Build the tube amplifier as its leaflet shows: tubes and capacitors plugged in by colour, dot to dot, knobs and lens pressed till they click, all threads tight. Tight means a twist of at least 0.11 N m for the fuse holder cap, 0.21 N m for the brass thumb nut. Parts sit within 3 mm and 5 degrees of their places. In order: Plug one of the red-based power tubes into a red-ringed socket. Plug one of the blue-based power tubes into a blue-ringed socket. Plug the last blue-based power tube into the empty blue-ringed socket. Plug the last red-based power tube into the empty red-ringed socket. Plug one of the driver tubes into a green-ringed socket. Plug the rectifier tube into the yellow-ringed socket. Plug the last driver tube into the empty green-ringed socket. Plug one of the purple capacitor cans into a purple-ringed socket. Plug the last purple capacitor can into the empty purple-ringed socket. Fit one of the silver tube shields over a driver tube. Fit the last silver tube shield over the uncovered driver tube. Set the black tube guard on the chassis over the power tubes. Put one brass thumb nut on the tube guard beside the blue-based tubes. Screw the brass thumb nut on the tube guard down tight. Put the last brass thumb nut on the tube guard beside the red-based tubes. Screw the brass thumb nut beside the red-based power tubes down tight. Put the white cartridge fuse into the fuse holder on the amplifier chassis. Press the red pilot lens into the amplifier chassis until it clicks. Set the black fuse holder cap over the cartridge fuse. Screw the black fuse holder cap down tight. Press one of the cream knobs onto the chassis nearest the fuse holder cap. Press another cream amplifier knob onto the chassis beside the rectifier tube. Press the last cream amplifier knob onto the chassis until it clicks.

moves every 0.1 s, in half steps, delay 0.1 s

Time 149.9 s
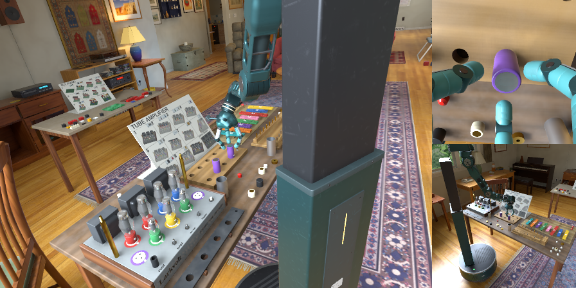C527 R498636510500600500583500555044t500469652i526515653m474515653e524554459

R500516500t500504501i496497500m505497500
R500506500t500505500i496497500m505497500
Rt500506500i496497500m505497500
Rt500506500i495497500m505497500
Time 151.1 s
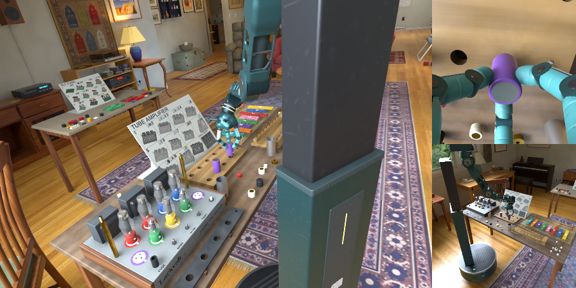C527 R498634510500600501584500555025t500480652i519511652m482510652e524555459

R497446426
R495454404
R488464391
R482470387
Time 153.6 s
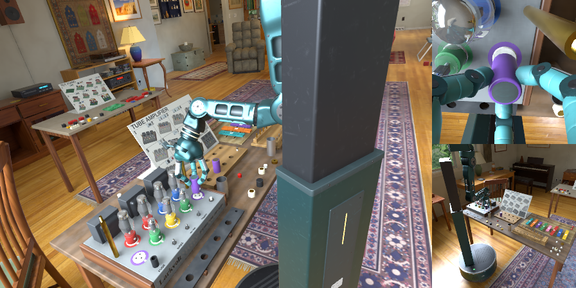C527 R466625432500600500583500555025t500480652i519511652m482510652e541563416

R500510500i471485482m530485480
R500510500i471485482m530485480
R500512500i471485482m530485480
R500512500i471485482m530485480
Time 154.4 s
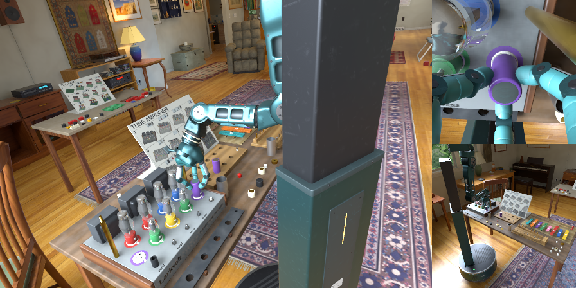C527 R466629432500600500584500555025t500480652i519511652m482510652e541563416

R502520501i471485483m530485481
R502524501i471485483m529485481
R502526501
R497500501500500500500
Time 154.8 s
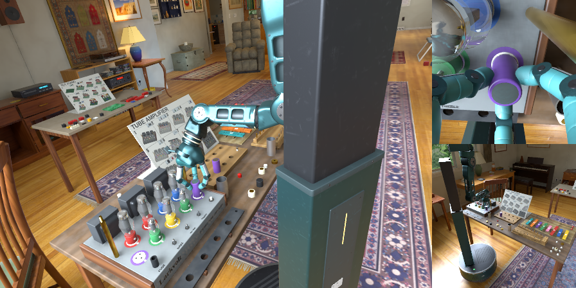C527 R465629432499600500584501555025t500480651i519511651m482510652e541563416

R499500502499500497500
R497504501
hold
hold
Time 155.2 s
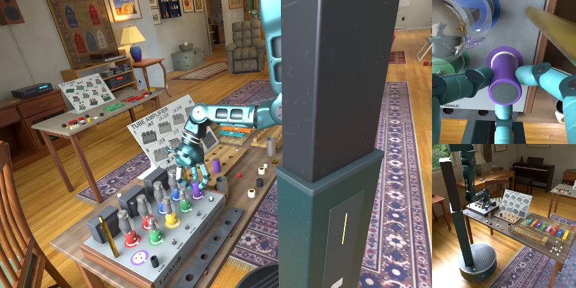C527 R466629432500600500584500555025t500480651i519511652m482510652e541563416

hold
R500502500t500517492i478487487m522487487
R500500500t500506498i492495497m508495497
Rt500499500i500500501m499500500
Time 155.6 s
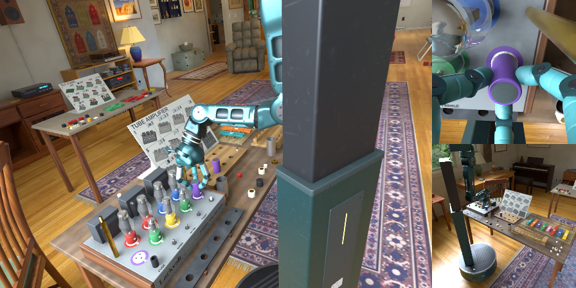C527 R466629432500600500584500555025t500480651i519511652m482510652e541563416

R500496500t500499500i501501500
R500484500t500498500i501501500m499501500
R503468502t500498499i501501499m499501499
R516454512500496500500t500495499i504502499m494503499
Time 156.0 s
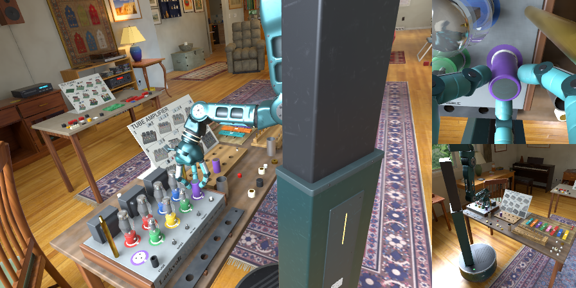C527 R466627432500600500584500555031t500477652i521512653m480511652e541563416

R531450526500492500500t500490500i507504500m492505500
R550460549500488500500t500492501
R564476568500482500500
R564494585501478498500
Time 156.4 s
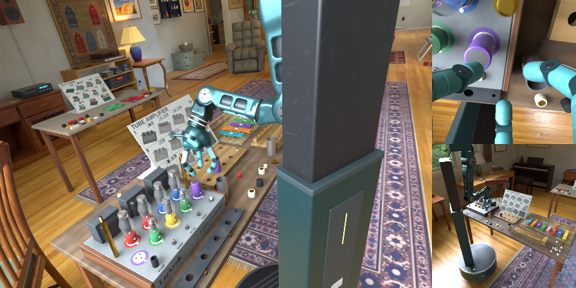C527 R474617440499600500579501561046t500468652i527516652m473516652e543563413

R552506596501476498500
R536514603499474497500
R521520608499474497500
R505530608501476498500
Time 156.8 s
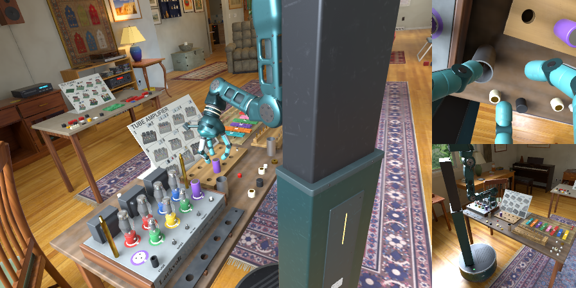C527 R484619460499600499567501574048t500467652i528516652m472516652e534564416

R493536601501478498500
R489542582502482497500
R487544560501488498500
R489540533503492499500
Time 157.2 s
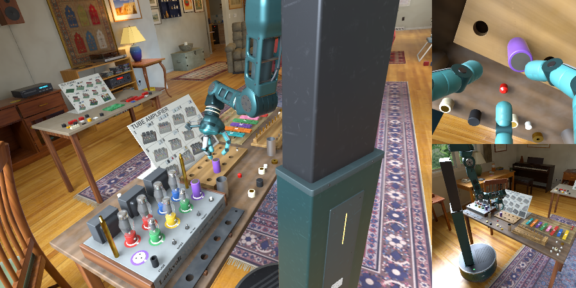C527 R483627480500600499555501583048t500467652i528516652m472516652e524563434

R494532515503494499500
R497518505
hold
hold
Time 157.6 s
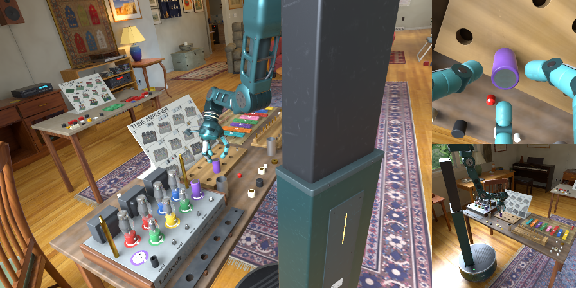C527 R482633483500600500553500585048t500467652i528516652m472516652e520561441

R500514500t500502500i498499500m502499500
R500528500t500505500i496498500m504498500
R500530500
R500524500t500505500i496498500m504498500
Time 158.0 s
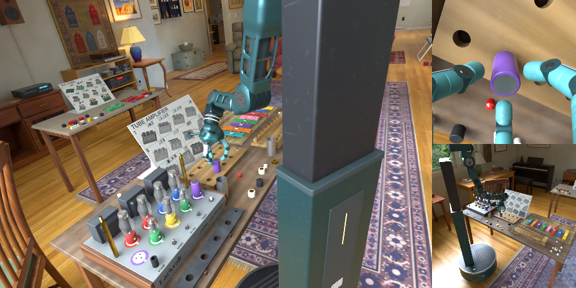C527 R482637483500600500553500585043t500470652i526515652m474515652e520561441

R500516500t500505500i496498500m504498500
R500508500t500505500i496498500m504498500
Rt500505500i496498500m504498500
Rt500505500i496498500m504498500
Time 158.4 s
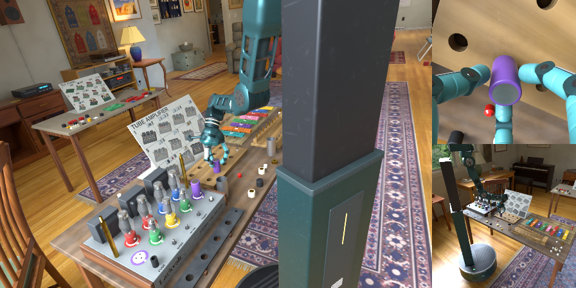C527 R482640483500600500553500585032t500476652i522513652m478512652e519560442

R500500500t500505500i496498500m504498500
Rt500501500i499499500m501499500
Rt500509496i488493494m512493494
R500498500t500517491i478487487m523487487
R500482500t500523487i471484481m529483481
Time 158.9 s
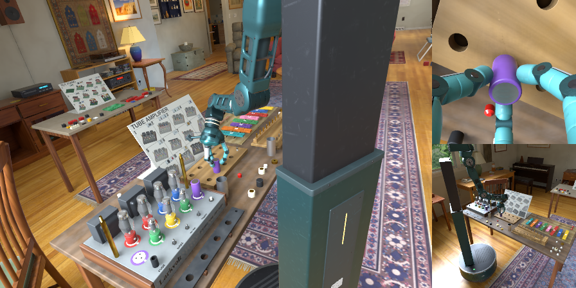C527 R482639483500600500553500585028t500479653i520511653m480512653e519560442

R500462500500496500500
R500438500505486503500
R500418500512478507500t500521489
R500416496527480516500t500518490i476486485m525485484
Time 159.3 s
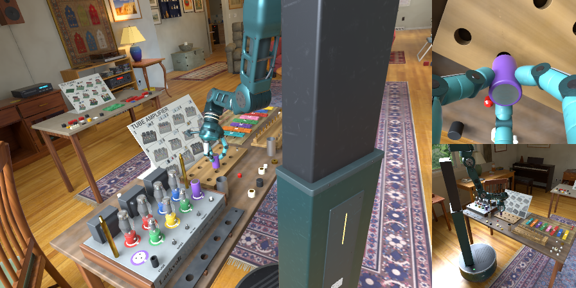C527 R482632483499600502549499587025t500481651i518511652m481511652e521561440

R500420493543486526500t500521489i473485483m528484482
R496418488552486531500
R487410483557480534500
R474410477559468533500
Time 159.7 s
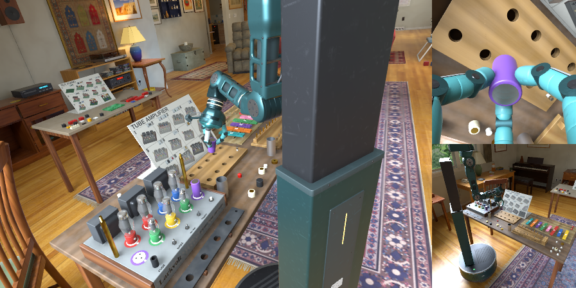C527 R481613483481594528539481590025t500481651i518511652m481511652e529564424

R457416470557454525500
R443432463554446516500
R435454457549440504500t500518490i475486485m526485484
R437476453548438494500t500521489i473485483m528484482
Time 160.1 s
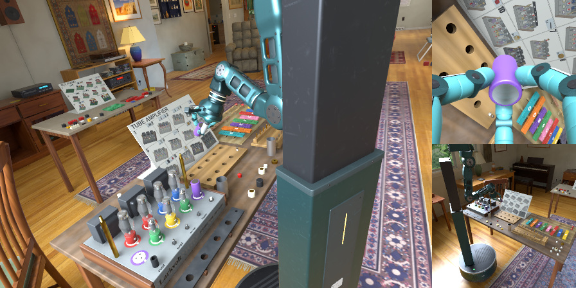C527 R471595477451570552517449584025t500481651i518511652m481511652e538563409

R442490453547436488500
R447498457544438484500
R452500460545440483500
R457500458546440481500
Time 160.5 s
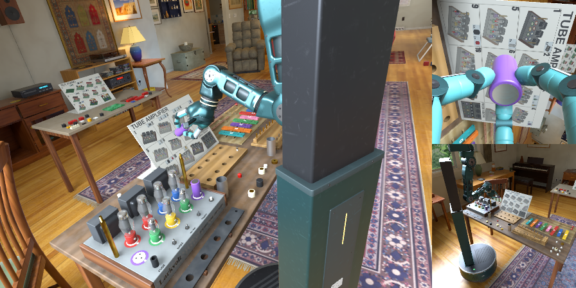C527 R458591467433557547477424560025t500481651i518511652m481511652e543563411

R459500459546440478500
R461500460546440478500
R462500459546440478500
R465500458545440476500
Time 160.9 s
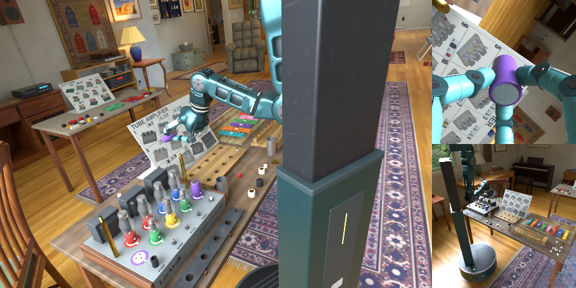C527 R448591458423554533447416514025t500481651i518511652m481511652e542563416

R466498456544442473500
R465498453542442472500
R464498451541442471500
R466498447540440468500
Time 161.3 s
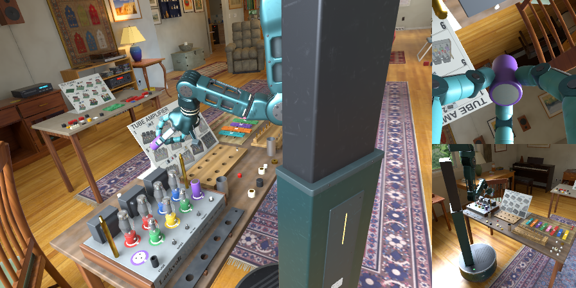C527 R441591447423561517438432461025t500481651i518511652m481511652e536564420

R468498441539440465500
R466498436536440463500
R468498429533440461500
R468498420531440460500i473486482m528484481
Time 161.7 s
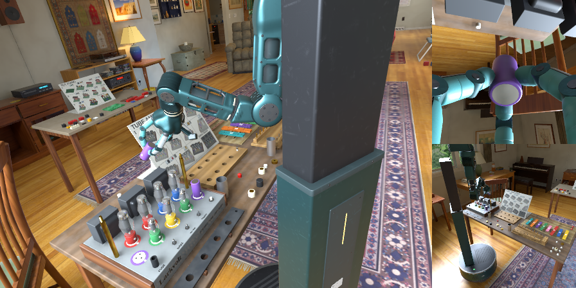C527 R434592435436577505451465420025t500481651i518511652m481511652e524564420

R469498412528440461500i473486482
R472496402525438459500i473486482
R479496392519438456500i473486483
R484498383517440456500i473486483
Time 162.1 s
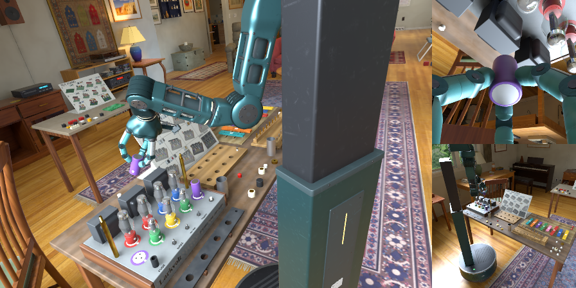C527 R428592415461592500487494401025t500481651i518511651m481511652e508561414

R490502380511444458500i473486483
R496512381508446463500i473486483
R504534388505442473500i473486483
R509560403503436483500i473486483
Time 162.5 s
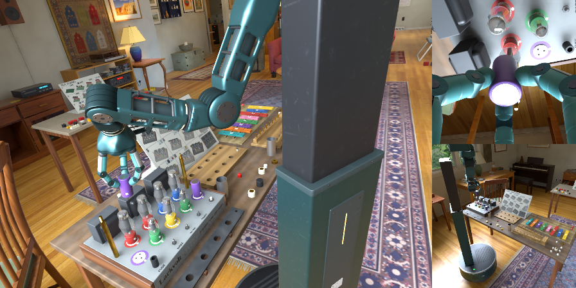C527 R426593390492600500529502404025t500481651i518511651m481511652e493553402

R509586426501434494500i473486483
R508598451498436499500i473486483
R506598474497446501500i473486483
R504582489496460502500i473486483
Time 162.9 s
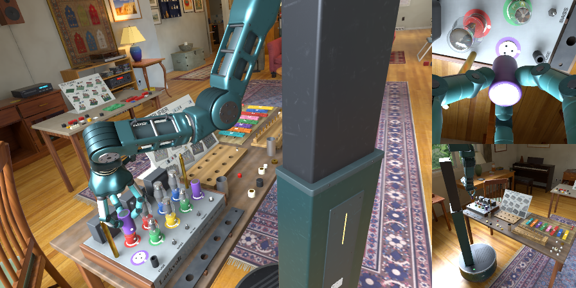C527 R428610373501600502570500429025t500481651i518511651m481511652e495552397

R502562497496472502500i473486483
R500540500496484502500i473486483
R500518500i473486483
R502504501499500502500t500519490i475488485m526485483
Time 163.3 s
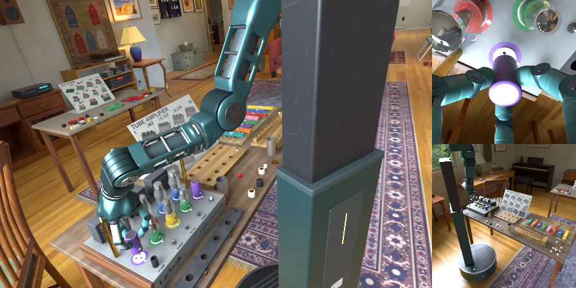C527 R429623371500600500585500447025t500481651i518511651m481511652e497554398

Rt500514494i480491490m521489489
Ri480491490
Rt500514493i480491490m521489488
R500502500i480491489
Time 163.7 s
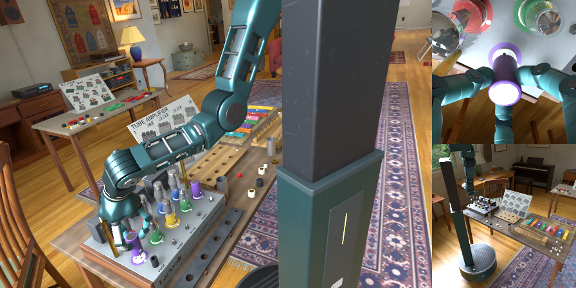C527 R429624371500600500585500447026t500480652i519511652m481511652e498554398

R502506501i480491489
R502508501i480491489
R500510500i480491489
R500510500i480491489
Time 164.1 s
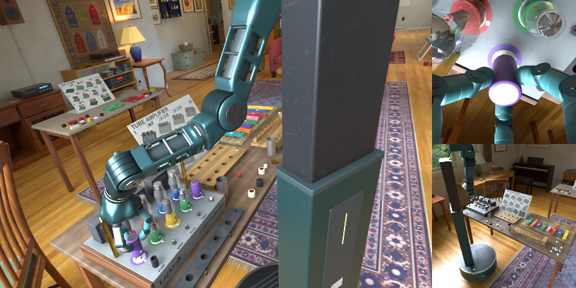C527 R429625371500600500585500447026t500480652i519511652m481511652e498554398

R500510500i480491489
R500510500i480491489
R500512500i480491489
R500510500i480491489
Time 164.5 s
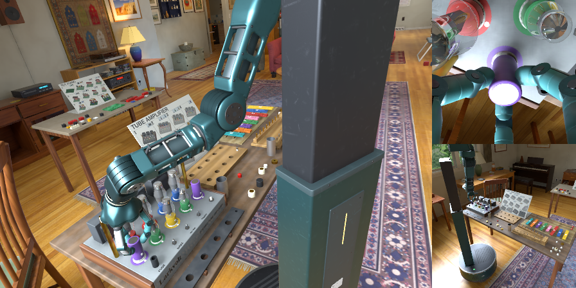C527 R429628371500600500585500447026t500480652i519511652m481511652e497554398

R500510500i480491489
R502512501t500517492i477489487m523487486
R502516501t500519491i475488486m526486484
R502520501t500521489i472487483m528484482
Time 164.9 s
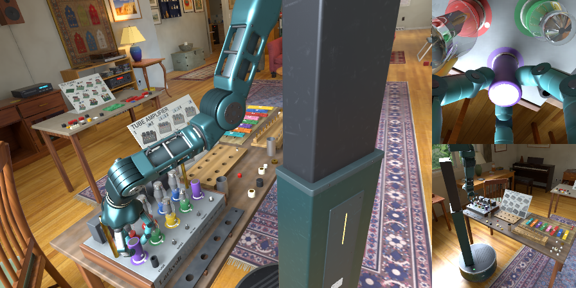C527 R429629371499600500585501447025t500481651i519511651m481511651e496553397

R502524501i472487484
R502528501i473485483m527484483
R497502498500500500500
hold
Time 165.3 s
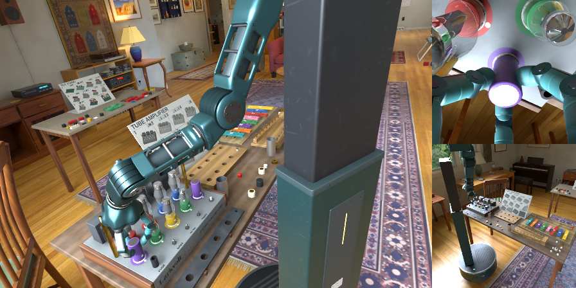C527 R429629371499600500585501447025t500481651i518511651m481511651e496553397

hold
hold
hold
hold
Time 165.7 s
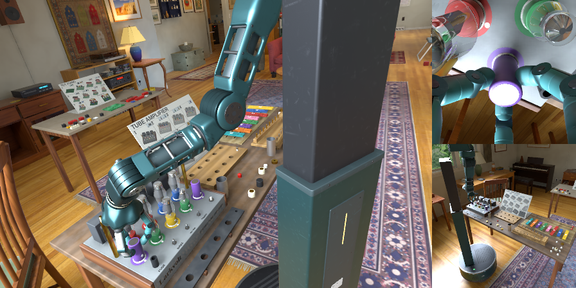C527 R429629371499600500585501447025t500481651i519511651m481511651e497553397

R494502499t500519490i475486485m525486485
Rt500509496i488493494m512493494
R495500497t500499500i499500500m500500501
R497496498t500499500i501500500m499500500
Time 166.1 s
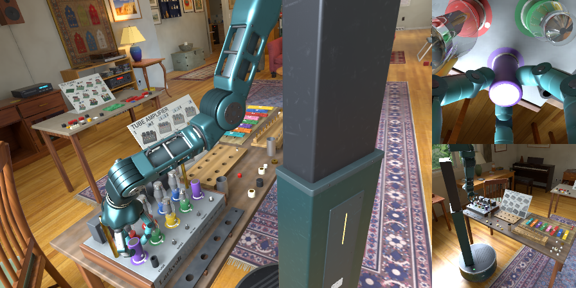C527 R429629371499600500585501447026t500480651i519511651m481511652e496553397

R497482498500500500500t500498500i501500500m499501500
R498462499t500498499i501500499m499501499
R503438502500502500500t500496500i502501499m497502499
R515422509500504500500t500489501i508504500m491505501
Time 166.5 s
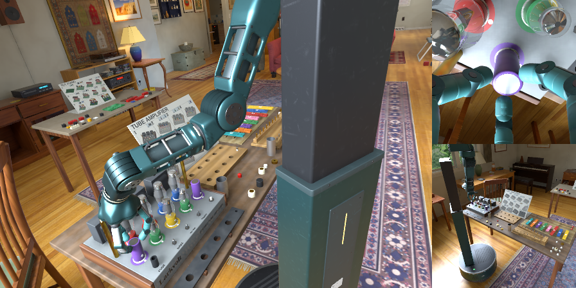C527 R428623371499600500585501447031t500478651i522513652m479512652e497554398

R544422528501510498500t500486501i510506501m489506501
R569434544501518498500
R588468560501528498500
R595498571501534498500
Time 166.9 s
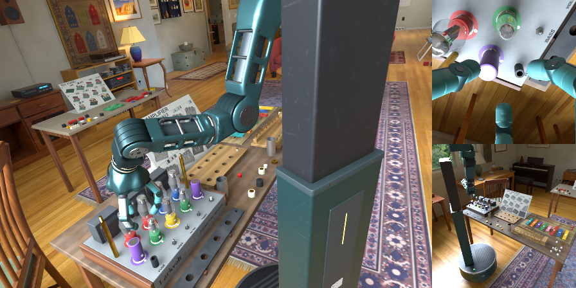C527 R439608377498600500579501439055t500464652i531518652m469518652e505558403

R593516579501540498500
R590524584501546498500
R584526590501550498500
R578526591501550498500
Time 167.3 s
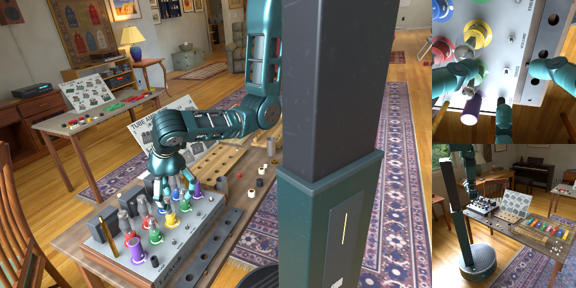C527 R458611395499600500556501417057t500463652i532518652m468518652e522563415

R572526594501550498500
R567526598501550498500
R561524601501548498500
R557524604501544498500
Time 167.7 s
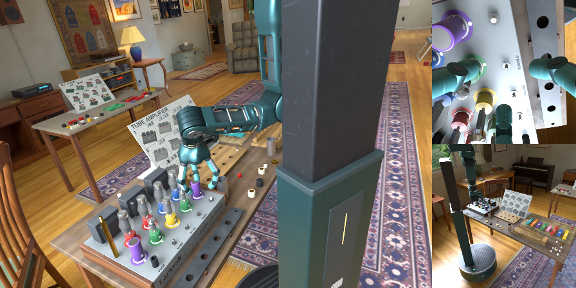C527 R474617415499600500522500402057t500463652i532518652m468518652e537564424

R549528606503540499500
R542532605503534499500
R533540589503524499500
R523546570502516501500
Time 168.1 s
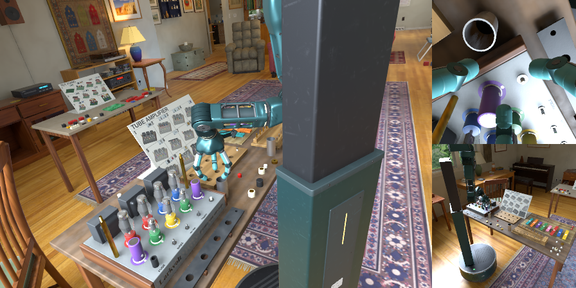C527 R484623438500600500494500400057t500463652i532518652m468518652e548562422

R513544545503510499500
R505538524
R499522509
hold
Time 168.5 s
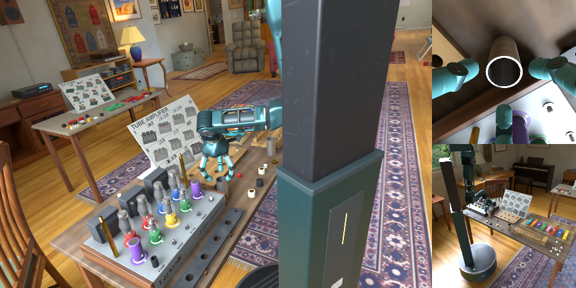C527 R486632446500600500487500401057t500463652i532518652m468518652e548562418

hold
R500500500
R500502500t500502500i498499500m502499500
R500514500t500504500i496498500m504497500
R500524500
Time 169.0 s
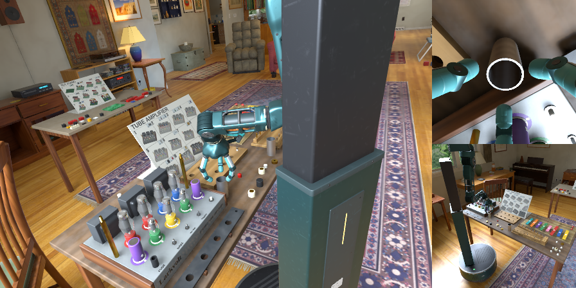C527 R486632446500600501488501401056t500463652i532518652m468518652e548562418

R500526500t500504500i496498500m504498500
R500522500499500502500t500504500i496498500m504498500
R500516500t500504500i496498500m504498500
Rt500504500i496498500m504498500
